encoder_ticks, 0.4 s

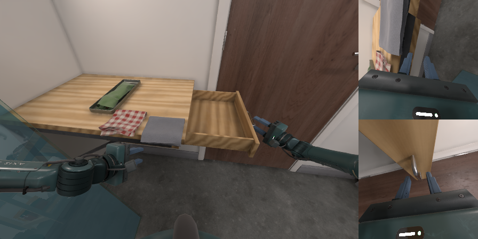R joints 67 47 -111 47 -125 -51 128, 665 -352 744, 82 57 1, 0 -1 100, 41. L joints 89 65 -121 139 5 -48 7, 425 158 775, 74 -36 -57, -59 7 -80, 31. Torso joints 240. Base. Head 2 38. Camera 116 3 1181, 79 3 -61, 4 -100 0
2813,2583,790,2586,620,1468,3506,41,3066,2788,675,3628,2106,1499,2132,31,240,0,0,2048,2071,2479

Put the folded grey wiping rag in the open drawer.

2882,2745,796,2825,613,1549,3453,41,3066,2788,675,3628,2106,1499,2132,31,240,0,0,2048,2072,2479
